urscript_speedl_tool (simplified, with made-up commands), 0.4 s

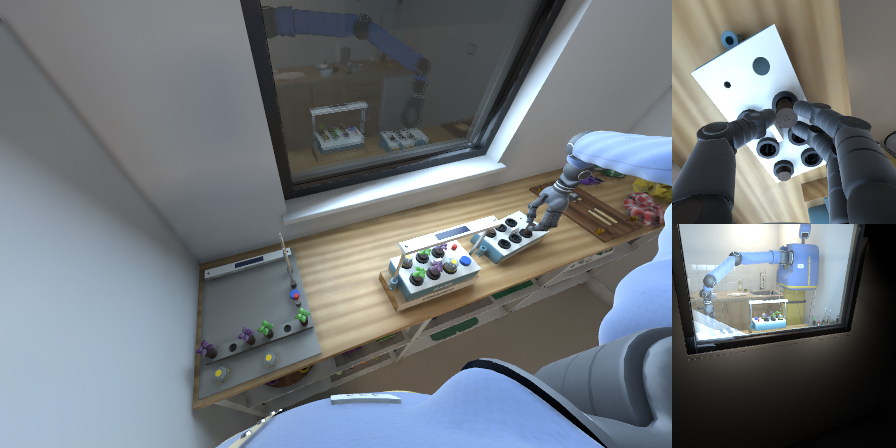R 843 743 679, 0 100 -5, -6 -5 -100, 20, tips 0 -21 177, 15 21 178, -15 22 178. Base. Camera 886, 0 74 67, 100 1 0

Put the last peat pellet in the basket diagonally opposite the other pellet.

speedl(in_tool([0.003, 0.000, 0.062, -0.01, 0.01, 0.00]), a=5)
rq_move(246)
set_thumb([0.000, 0.000, 0.000])
set_index([0.000, 0.000, 0.000])
set_middle([0.000, 0.000, 0.000])
set_base([0.000, 0.000, 0.000])
